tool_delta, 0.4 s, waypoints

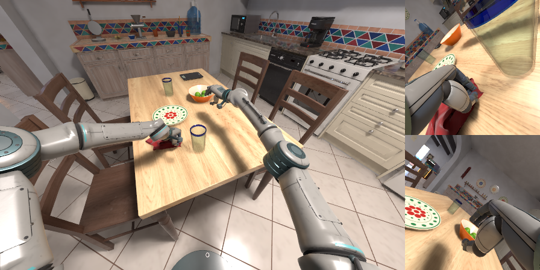R 38 387 720, -37 78 51, -45 -63 64, 45, tips 15 18 122, 21 77 123, 4 77 123, -13 78 119, -28 80 107. L -133 531 492, 1 100 2, -23 2 -97, 0, tips 16 -45 118, 21 -59 122, 4 -57 121, -12 -56 120, -28 -58 107. Camera 544, 0 69 73, 100 0 0

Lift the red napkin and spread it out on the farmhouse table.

R500500500500500500499t500500500m500499500l500500500 L497501493500500500500t501488495i500511496m500505499r500503500l500503500
